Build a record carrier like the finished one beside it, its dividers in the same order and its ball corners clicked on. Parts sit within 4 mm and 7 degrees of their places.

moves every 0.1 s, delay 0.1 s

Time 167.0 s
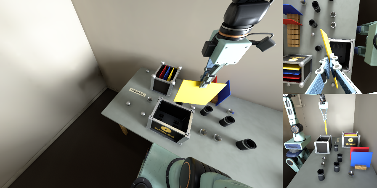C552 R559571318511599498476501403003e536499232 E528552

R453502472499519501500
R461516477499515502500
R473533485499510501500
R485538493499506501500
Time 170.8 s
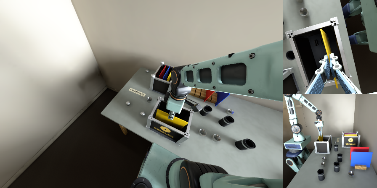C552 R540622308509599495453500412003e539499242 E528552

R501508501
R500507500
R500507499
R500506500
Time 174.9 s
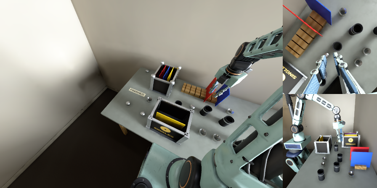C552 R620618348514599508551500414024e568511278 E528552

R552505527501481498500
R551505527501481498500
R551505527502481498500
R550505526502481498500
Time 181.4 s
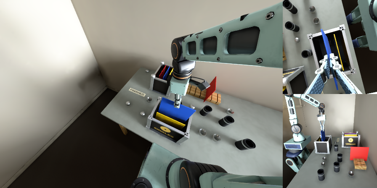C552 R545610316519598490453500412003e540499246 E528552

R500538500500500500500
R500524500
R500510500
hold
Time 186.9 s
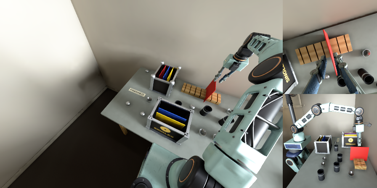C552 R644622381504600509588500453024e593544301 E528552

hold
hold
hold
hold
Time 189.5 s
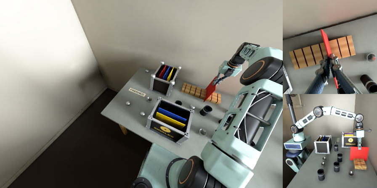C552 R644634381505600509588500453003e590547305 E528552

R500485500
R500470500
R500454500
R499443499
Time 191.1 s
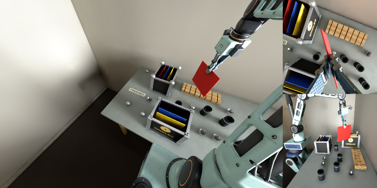C552 R591586359498599510596499527003e560505270 E528552

R451485466499476501500
R459486467499478501500
R465487470499480501500
R475491478499486501500
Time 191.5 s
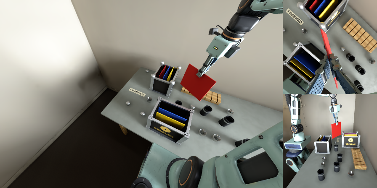C552 R574581347495599509584499555003e549500256 E528552

R485494486499491500500
R487496488499492501500
R483496483500490501500
R475501474500485500500
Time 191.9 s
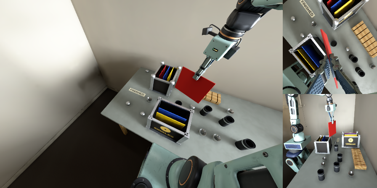C552 R566578339493599507574500567003e543499249 E528552

R467509466500480500500
R468525467499481500500e486500472
R474541474499485500500e496500482
R485552485499490501500
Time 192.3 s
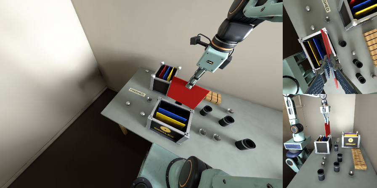C552 R554585326492599506554499584003e538499238 E528552

R493558492500495501500
R497558497500498500500
R499555499
R500543500
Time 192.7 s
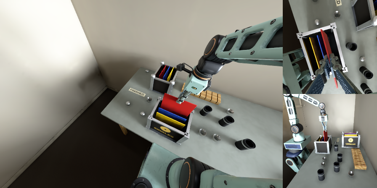C552 R550614323491599504547500588003e541499245 E528552

R501528500
R500514500
R500505500
hold
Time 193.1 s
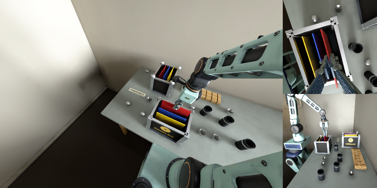C552 R550622323491599505547500588003e543499250 E528552

hold
hold
R498504501
R497508501499500500500
R498509501
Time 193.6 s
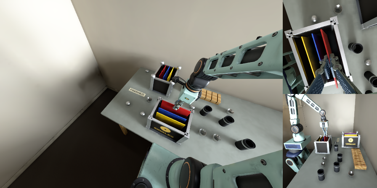C552 R550623323491599505547500588003e544499252 E528552

R499507500
R500506500
R500506500
hold
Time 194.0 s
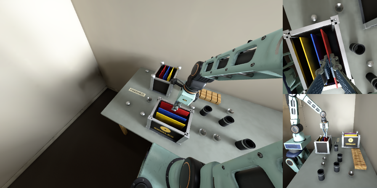C552 R549627323491599504547501588003e545500254 E528552

hold
hold
hold
R500500500
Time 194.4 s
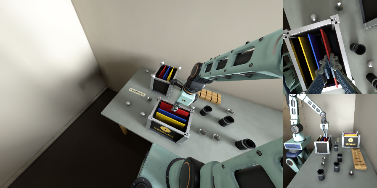C552 R549627323491600504547501588003e545500254 E528552

R500501500
R500507500
R500512500
R500511500
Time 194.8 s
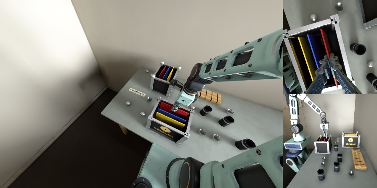C552 R549629323491600504547501588003e546500256 E528552

R500507500
hold
R500501500
hold
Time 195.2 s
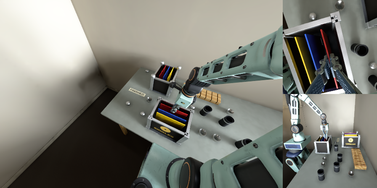C552 R549632323491599504547501588003e546500258 E528552

hold
R500500500500500500510
R500500500500500500508
hold
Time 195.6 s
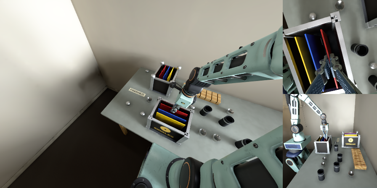C552 R549632323490599504547501588007e546500258 E528552

hold
R500498500
R500490500
R499479500
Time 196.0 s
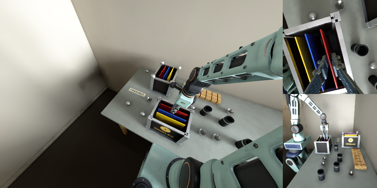C552 R549631323490599504547501588014e546500256 E528552

R497464500500502500500
R493455501500505500540
R482463505499513499540
R469479508498522499540
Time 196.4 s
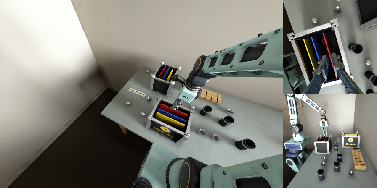C552 R546614324492600505556500583021e541499246 E528552

R458494512498530498539
R452503513498535498500
R448508514497538499500
R448510514497538500500
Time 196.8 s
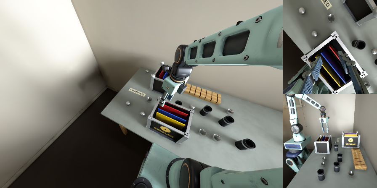C552 R526613329498600504589500546059e541499252 E528552

R450519514498537500500
R453532512498535501500
R463546510498528501500
R476555507499518501500
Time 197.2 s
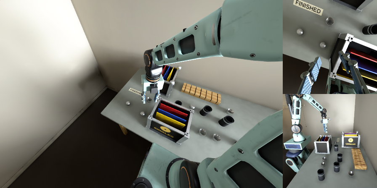C552 R506626335501600500600499498059e540504272 E528552

R487559504500511501500
R495558501
R499547500501502501500
R501533500
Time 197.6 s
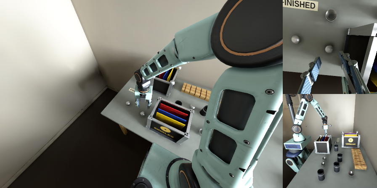C552 R502648335501600499599499489059e535513290 E528552

R502516500
hold
R501501500
hold
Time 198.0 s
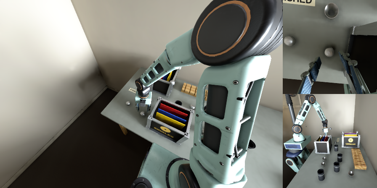C552 R502655336500600500599500488059e534515292 E528552

hold
hold
R500506500
R499513501
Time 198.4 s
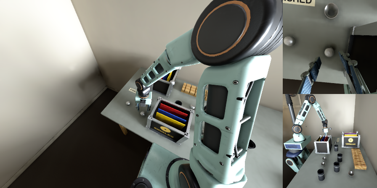C552 R502656336500600500599500488059e534515293 E528552

R498522502
R499526502
R499523500
R500515500
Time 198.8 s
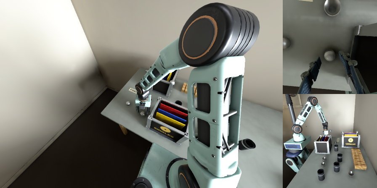C552 R502666336500600500599500488059e531521299 E528552

R500506500500500500500
R500501500
hold
hold
R500500500500500500460
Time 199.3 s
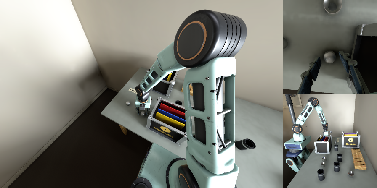C552 R502667336500600500599500488059e530522301 E528552

R500500500500500500460
R500500500500500500460
R500500500500500500460
R500500500500500500464
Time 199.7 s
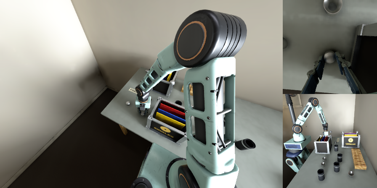C552 R502667336500600500599500488035e530522301 E528552

hold
hold
Re495499498
Re488498495
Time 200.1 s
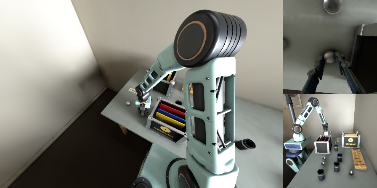C552 R502667336500600500599500488035e529521300 E528552

Re485498494
R500498500e486497493
R500491500e494494490
R500480500e503489486
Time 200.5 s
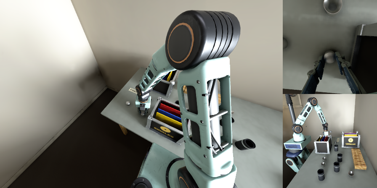C552 R502666336500600500599500488035e525520297 E528552

R501463500
R500449500
R500442498
R502440496
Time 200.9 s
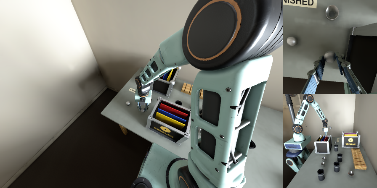C552 R502645336500600501599500488035e530510284 E528552

R507442487
R513446476
R518458464
R521471459
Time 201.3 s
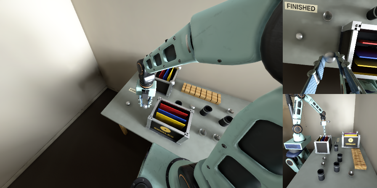C552 R508621324500600501599500488035e536501261 E528552

R518484465
R512493477
R506498490
hold
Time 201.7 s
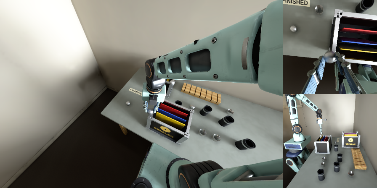C552 R513618315500600500599500488035e539499247 E528552

R500500500
hold
hold
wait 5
R500501493
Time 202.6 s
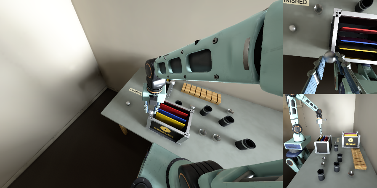C552 R512618316500600500599500488035e539499247 E528552

R499502487e505499493
R499505487e505499495
R499508490499500500500e503500499
R500508496
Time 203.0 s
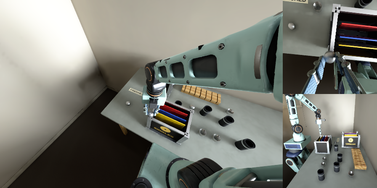C552 R512620311500600500599500488035e540499245 E528552

R500507499
R500507500
R500508500
R500509500
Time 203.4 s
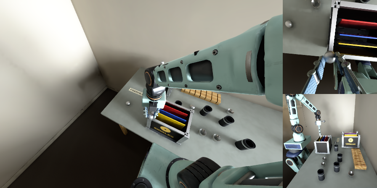C552 R512623311500600499599499488035e539499247 E528552

R500510500
R500512500
R500517500
R500518500
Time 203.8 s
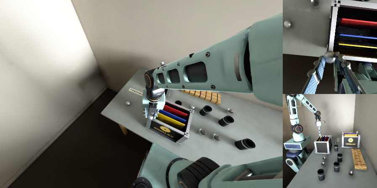C552 R512625311500600500599500488035e538499249 E528552

hold
hold
hold
R500510500
R500505500
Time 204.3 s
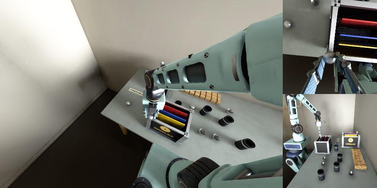C552 R512625311500600500599500488036e538499249 E528552

R500501500
R500498500
R500497500
hold
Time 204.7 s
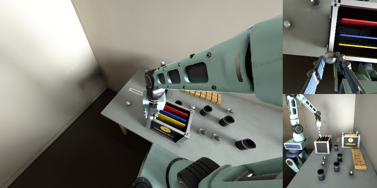C552 R512625310500600499599500488036e539499248 E528552

hold
R500497500500500500516
hold
hold
hold
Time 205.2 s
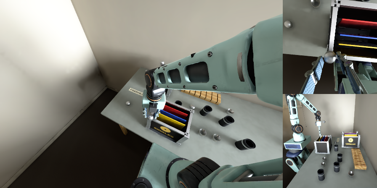C552 R512624311500600499599500488052e539499248 E528552

hold
hold
R500496500
R500489500
R506480502500499500500
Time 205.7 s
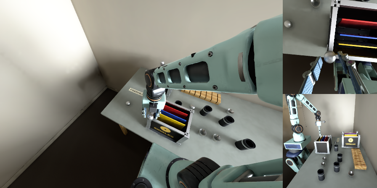C552 R512622311500600499599500488052e540499246 E528552

R517474507500498500500
R530478513500497500508
R544492518500495500500
R552503522500494500500
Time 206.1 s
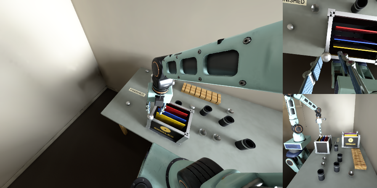C552 R522614315500600500600500491055e542499242 E528552

R554508523500494499500
R554508523500495499500
R554508523501495499500
R555509523501494499500
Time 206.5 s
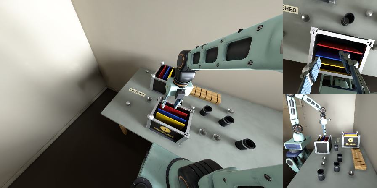C552 R545617324499600499600501500060e542499252 E528552

R554509523500494498500
R555508523500494498500
R556508523501494499500
R554508523501494499500
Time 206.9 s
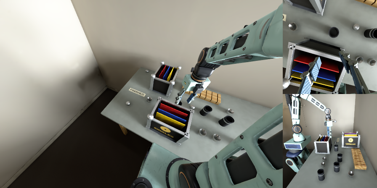C552 R569620334499600499600501509060e545503267 E528552

R554508523501494499500
R554511523501495499500
R552517522501495499500
R545527520500495499500
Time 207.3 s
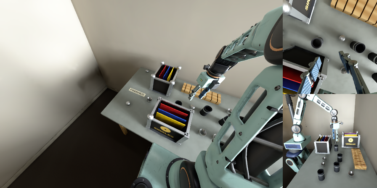C552 R593625344499600500598501517060e553510284 E528552

R535539516500496499500
R523548510501498499500
R511552505e513523526
R503546502501499499500
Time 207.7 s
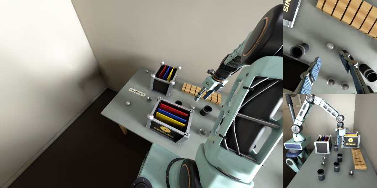C552 R607642350499600499597501522060e562521297 E528552

R499532501
R498518500
hold
hold
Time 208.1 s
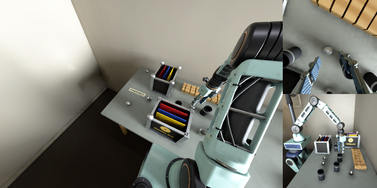C552 R607655350500600499597500523060e564525301 E528552

hold
R500500500
R500504501
R498510502
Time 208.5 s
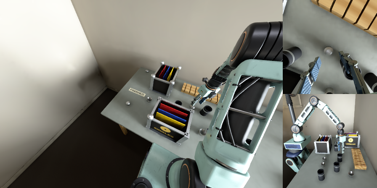C552 R607655350500600500597500523060e564525302 E528552

R497518503
R497526503
R498526503
R499519501
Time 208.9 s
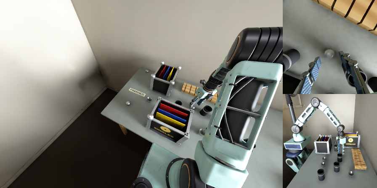C552 R605664351500600499597500523060e566530306 E528552

R500510500
hold
R500501500
hold
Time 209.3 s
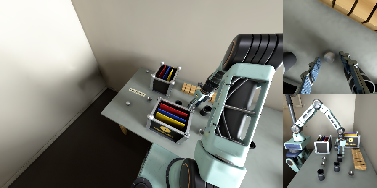C552 R605668351500600500597500523060e566532307 E528552

R500500500
R500500500500500500460
R500500500500500500460
R500500500500500500460
R500500500500500500460
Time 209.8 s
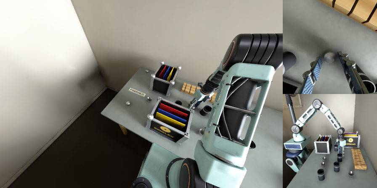C552 R605668351500600500597500523036e566532307 E528552

R500500500500500500460
hold
R500495500
R500486500
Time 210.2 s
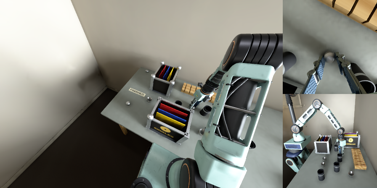C552 R605667351500600500597500523035e566531307 E528552

R500472500
R500456500
R499445499500501500500e484474478
R498440498e483474476
